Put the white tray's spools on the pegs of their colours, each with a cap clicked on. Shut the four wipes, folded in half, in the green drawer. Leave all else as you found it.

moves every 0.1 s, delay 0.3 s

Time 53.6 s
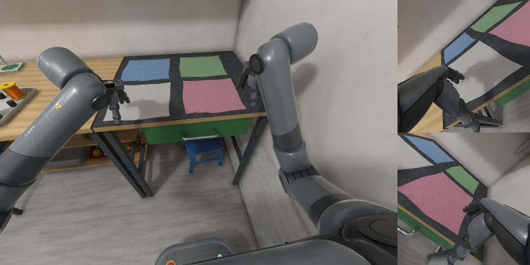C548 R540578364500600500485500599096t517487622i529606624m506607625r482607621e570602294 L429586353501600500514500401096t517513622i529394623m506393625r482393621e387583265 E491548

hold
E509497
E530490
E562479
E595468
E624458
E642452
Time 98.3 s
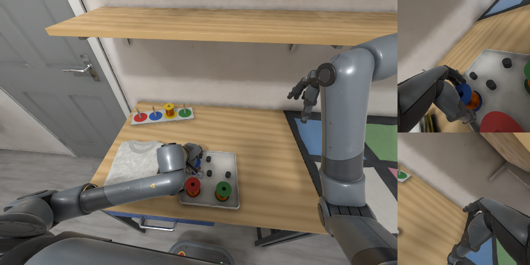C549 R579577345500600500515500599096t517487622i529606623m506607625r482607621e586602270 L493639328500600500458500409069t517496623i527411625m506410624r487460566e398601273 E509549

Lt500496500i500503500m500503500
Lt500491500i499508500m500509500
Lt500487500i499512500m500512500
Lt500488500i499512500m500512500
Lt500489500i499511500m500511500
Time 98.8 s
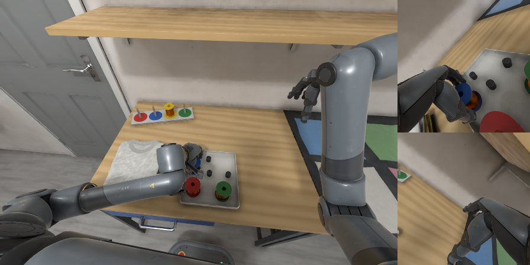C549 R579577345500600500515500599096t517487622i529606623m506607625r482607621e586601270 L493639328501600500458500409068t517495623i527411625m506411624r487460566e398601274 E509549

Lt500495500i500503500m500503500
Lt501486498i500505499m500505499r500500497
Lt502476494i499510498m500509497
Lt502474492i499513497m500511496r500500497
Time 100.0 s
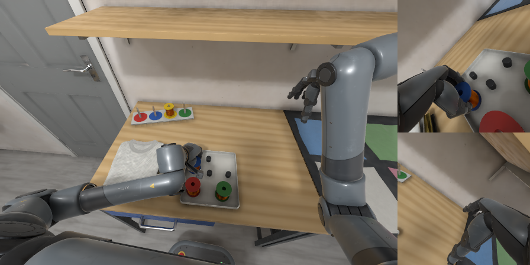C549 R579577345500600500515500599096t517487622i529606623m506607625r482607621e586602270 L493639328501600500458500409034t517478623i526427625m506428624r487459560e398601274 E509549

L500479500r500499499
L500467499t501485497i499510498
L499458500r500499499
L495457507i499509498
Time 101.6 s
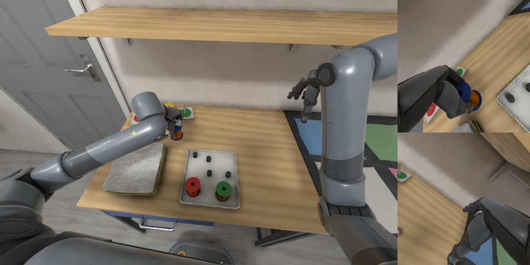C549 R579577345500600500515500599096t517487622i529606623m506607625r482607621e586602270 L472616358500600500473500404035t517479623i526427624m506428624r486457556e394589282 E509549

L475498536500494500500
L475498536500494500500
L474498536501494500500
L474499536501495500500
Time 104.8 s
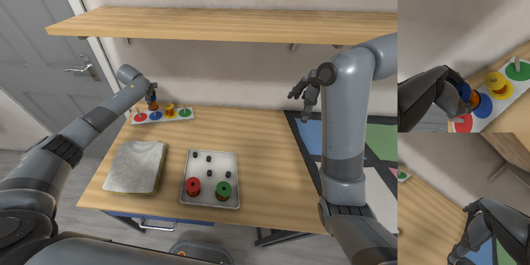C549 R579577345500600500515500599096t517487622i529606623m506607625r482607621e586601270 L435622411500600500501500400035t517479623i526427624m506428624r486457556e407581301 E509549

L500505500
L500504499
L500504499
L500504500
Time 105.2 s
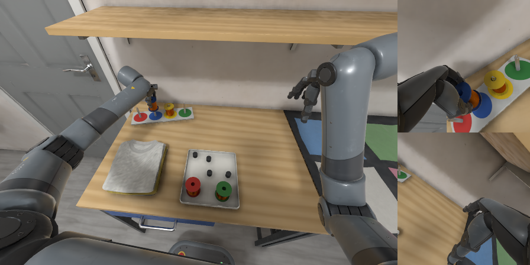C549 R579577345500600500515500599096t517487622i529606623m506607625r482607621e586601270 L435624411500600500501500400035t517479623i526427624m506428624r486457556e407582301 E509549

L500505500
L501504500
L500504499
L500504499
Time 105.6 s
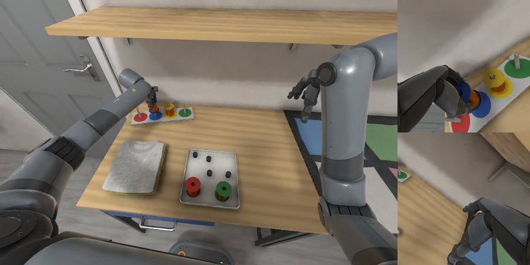C549 R579577345500600500515500599096t517487622i529606623m506607625r482607621e586601270 L435627411500600500501500400035t517479623i526427624m506428624r486457556e408583301 E509549

L500505500
L500505500
L500505500
L500505500
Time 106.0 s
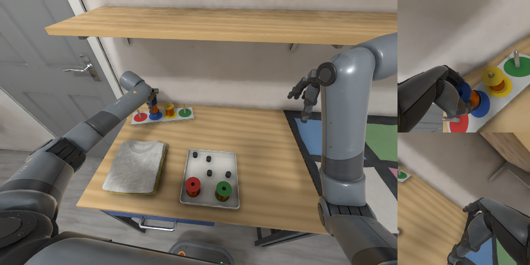C549 R579577345500600500515500599096t517487622i529606623m506607625r482607621e586601270 L435629411500600500501500400035t517479623i526427624m506428624r486457556e408584300 E509549

L500504500
L500504500
L500504500
L500505500
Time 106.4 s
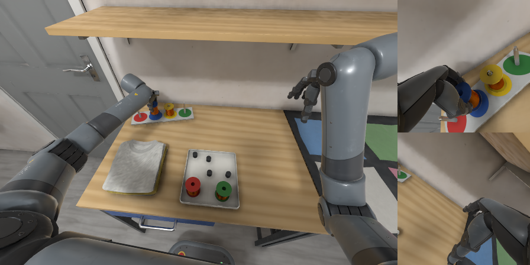C549 R579577345500600500515500599096t517487622i529606623m506607625r482607621e586601270 L435631411500600500501500400035t517479623i526427624m506428624r486457556e409585300 E509549

L500505500
L500505500
L500503500
L500502500
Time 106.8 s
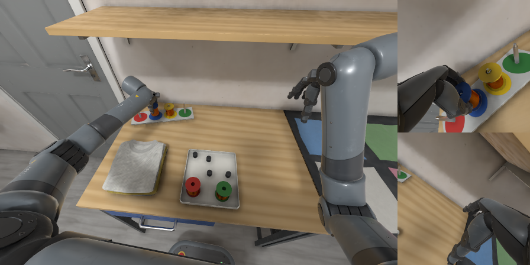C549 R579577345500600500515500599096t517487622i529606623m506607625r482607621e586601270 L435634411500600500501500400035t517479623i526427624m506428624r486457556e409585300 E509549

L500501500
L500501500
L500501500
L500502500
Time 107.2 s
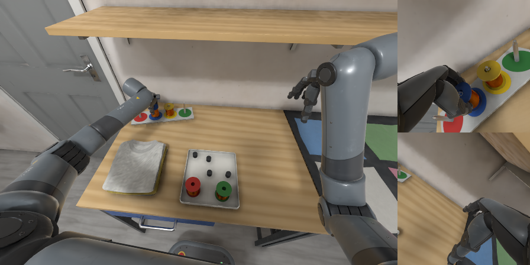C549 R579577345500600500515500599096t517487622i529606623m506607625r482607621e586601270 L435636411500600500501500400035t517479623i526427624m506428624r486457556e410586300 E509549

L500502500
L500499500
hold
hold
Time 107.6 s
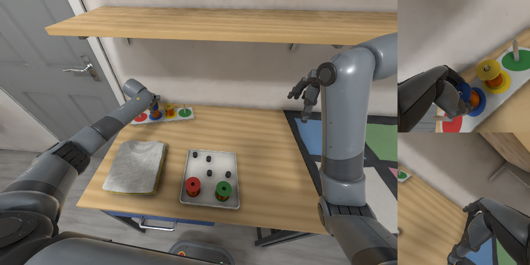C549 R579577345500600500515500599096t517487622i529606623m506607625r482607621e586601270 L435637411500600500501500400035t517479623i526427624m506428624r486457556e410586300 E509549

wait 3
L500500500t501486497i500508499
Lt500494499i500503499m500503499
Lt500501500i500499500m500499500
Li500499500
Lt500501500i500498500m500498500
Lt500502500i500498500m500498500
Lt500504500i500496500m500496500
Lt500510500i501491500m500490500r500502505
Lt500513500i501487500m500486500r500501505
Lr500501505
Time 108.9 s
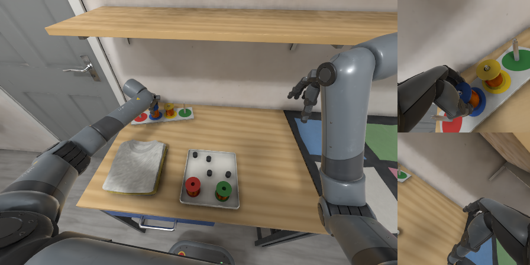C549 R579577345500600500515500599096t517487622i529606623m506607625r482607621e586601270 L435637411500600500501500400040t517482623i526425624m506426624r486457556e410586300 E509549

Lr500501506
Lt500502500r500501505
Lr500501504
Lr500500502
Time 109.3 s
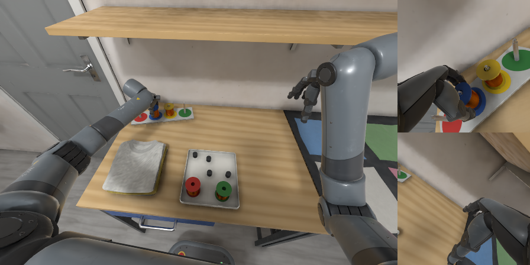C549 R579577345500600500515500599096t517487622i529606623m506607625r482607621e586601270 L435637411500600500501500400064t517494624i527413624m506413624r487459561e410586300 E509549

hold
hold
L500490500i500499500m500499500
L500480499t500501500i500498500m500498500
L501468498
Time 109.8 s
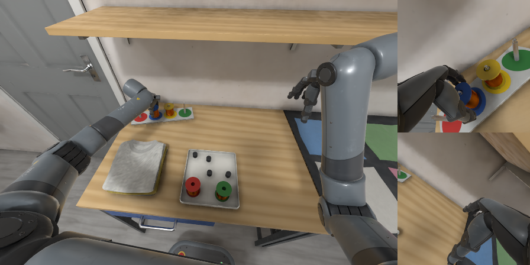C549 R579577345500600500515500599096t517487622i529606623m506607625r482607621e586601270 L435637411500600500501500400068t517496623i527411624m506411624r487460566e410586300 E509549

L502462494t500502500
L509469482500499500500
L516484469t500501500
L520494462500498500500
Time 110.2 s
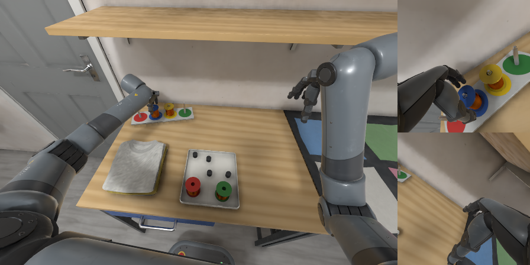C549 R579577345500600500515500599096t517487622i529606623m506607625r482607621e586601270 L435629411500600500501500400070t517496623i528410624m506410624r487460567e408584300 E509549

L520499461
L521501461499498500500
L521501461499498500500e489506483
L521501460499498500500e490505484
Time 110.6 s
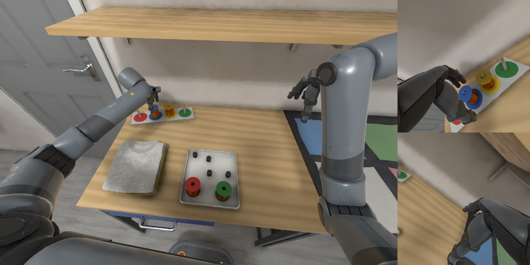C549 R579577345500600500515500599096t517487622i529606623m506607625r482607621e586601270 L441620400500600501502501400071t517497623i528410624m506409624r487460567e402585295 E509549

L521501460499498500500e492507485
L521501460e495508487
L522501460500498500500e496508487
L522501461
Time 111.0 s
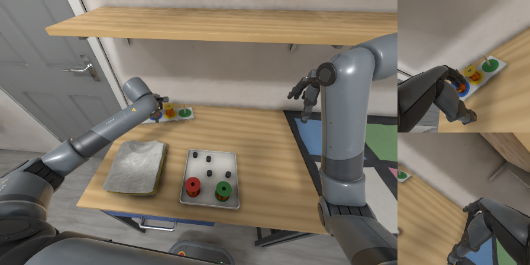C549 R579577345500600500515500599096t517487622i529606623m506607625r482607621e586602270 L449620385500600501505501400071t517497623i528410624m506409624r487460567e397588287 E509549

L521502460499498499500
L521502460
L521500461499498500500
L522500461
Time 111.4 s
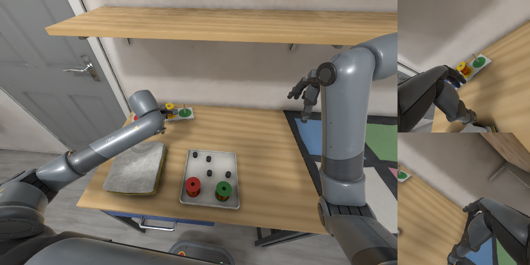C549 R579577345500600500515500599096t517487622i529606623m506607625r482607621e586601270 L459620366500600501508501400071t517497623i528410624m506409624r487460567e395592281 E509549

L522501461500498500500
L521501460500498500500
L521500461499498500500
L521500462499498500500e511510501
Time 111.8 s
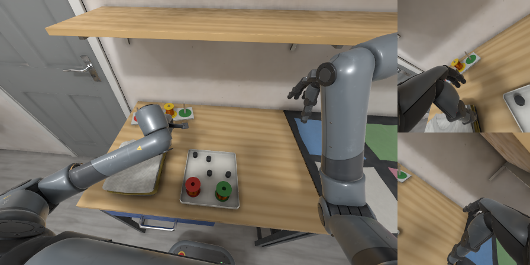C549 R579577345500600500515500599096t517487622i529606623m506607625r482607621e586602270 L468621349500600501510501401071t517497623i528410624m506409624r487460567e396596278 E509549

L521501462499498500500e512510502
L521501461499498500500
L520501462e522520495
L517500469500499500500e524523489
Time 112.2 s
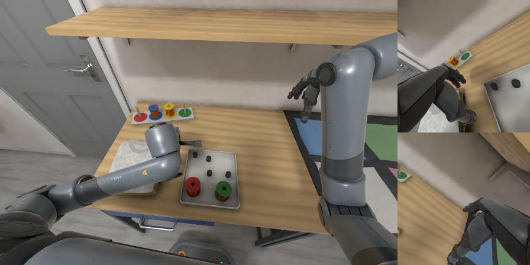C549 R579577345500600500515500599096t517487622i529606623m506607625r482607621e586602270 L477621332500600501513501401071t517497623i528410624m506409624r487460567e400601276 E509549

L514500477e527526481
L511501480499499500500e541537456
L510502480499498500500e543536447
L510507478499498500500e532523454
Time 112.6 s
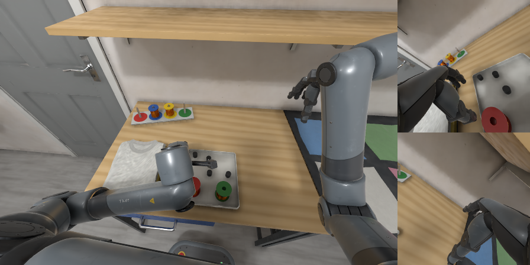C549 R579577345500600500515500599096t517487622i529606623m506607625r482607621e586601270 L486621317500600501516501401071t517497623i528410624m506409624r487460567e408608274 E509549

L511512479e519512463
L507516488e510507468
L502516497e504503474
L500511500e501501485
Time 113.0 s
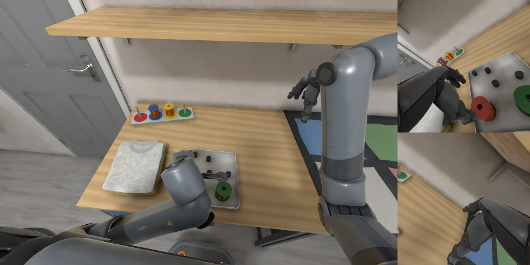C549 R579577345500600500515500599096t517487622i529606623m506607625r482607621e586601270 L491622308500600500517500402071t517497623i528410624m506409624r487460567e423621256 E509549

hold
hold
hold
L500503500e501500495
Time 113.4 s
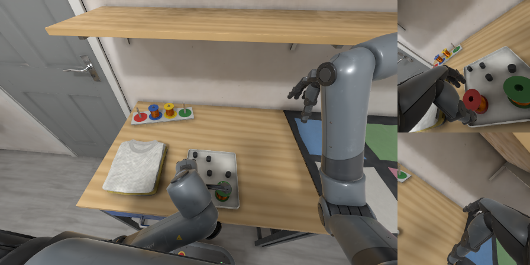C549 R579577345500600500515500599096t517487622i529606623m506607625r482607621e586601270 L493628304500600500517500401071t517497623i528410624m506409624r487460567e426623245 E509549

L501508500500499500500t500499500i500501500m500501500e502501489
L501513499e503501483
L501516499i500502500e504500478
L500518500t500499500i500501500e504499476
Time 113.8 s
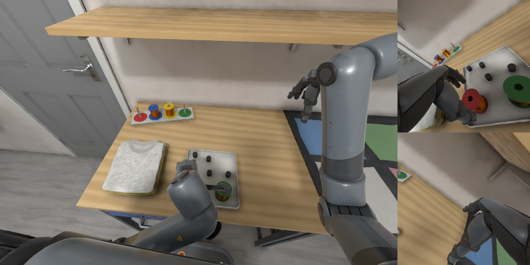C549 R579577345500600500515500599096t517487622i529606623m506607625r482607621e586601270 L493629304500600500517500402071t517497623i528410624m506409624r487460567e426623244 E509549

L500517500e504498478
L500513500e502499485
L500509500
hold
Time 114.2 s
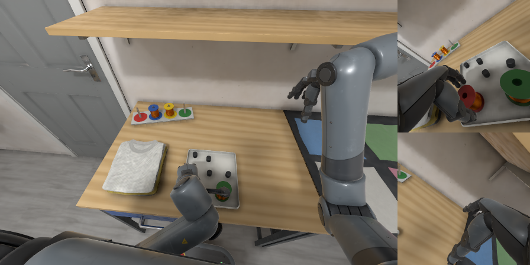C549 R579577345500600500515500599096t517487622i529606623m506607625r482607621e586601270 L493636304500600500518500402069t517497623i527411624m506410624r487460567e428623236 E509549

hold
L500500500
hold
Lt500497500i500504500m500503500
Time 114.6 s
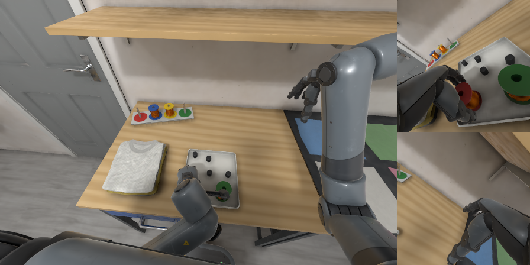C549 R579577345500600500515500599096t517487622i529606623m506607625r482607621e586601270 L493639304500600500518500402069t517496623i527411624m506410624r487460567e428623232 E509549

Lt500491500i499510500m500509500
Lt500488500i499513500m500512500
Lt500488500i499512500m500512500
Lt500489500i500505500m500511500
Lt500492500i500504500m500504500
Lt500503500i500504500m500504500
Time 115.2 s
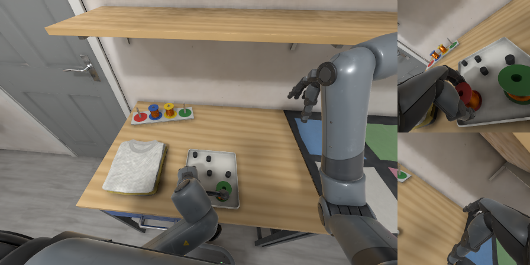C549 R579577345500600500515500599096t517487622i529606623m506607625r482607621e586601270 L493639304500600500518500402054t517489624i527420624m506418624r487460567e428623232 E509549

Lt501496499m500502499r500500499
Lt502483496i499509498m500508497r500500497
Lt502474494i499511498m500510497
Lt501482496i499508498m500507498r500500497
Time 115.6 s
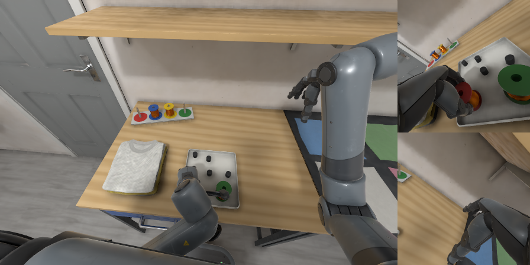C549 R579577345500600500515500599096t517487622i529606623m506607625r482607621e586601270 L493639304500600500518500402039t517483624i526427625m506427624r487460567e428623232 E509549

Lt501482496i499511498m500509498r500500497
Lt502484497r500500497
Lt502485497i499511498m500508498r500500497
Lt502486497i499510498r500500497
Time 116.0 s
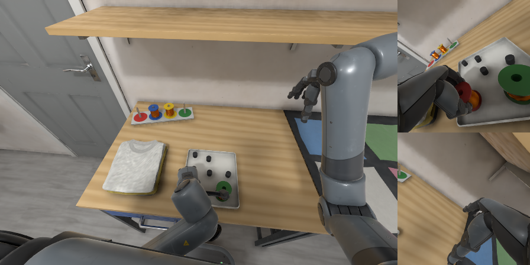C549 R579577345500600500515500599096t517487622i529606623m506607625r482607621e586601270 L493639304500600500518500402034t517478623i526427625m506428624r487460563e428623232 E509549

Lt501487498i499509499m500506499
Lt501488498r500499498
L500498500i499508499r500499498
L500491500t501489498
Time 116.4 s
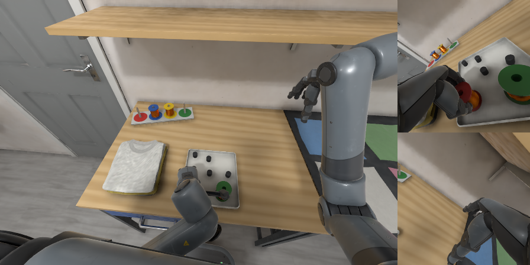C549 R579577345500600500515500599096t517487622i529606623m506607625r482607621e586601270 L493639304500600500518500402035t517479623i526427625m506429624r487460559e428622232 E509549

L500481500t501490499m500505499r500499499e513502500
L499470505t501489498e520504506
L497463512t501488498r500499499e519505522
L495465522e517504534
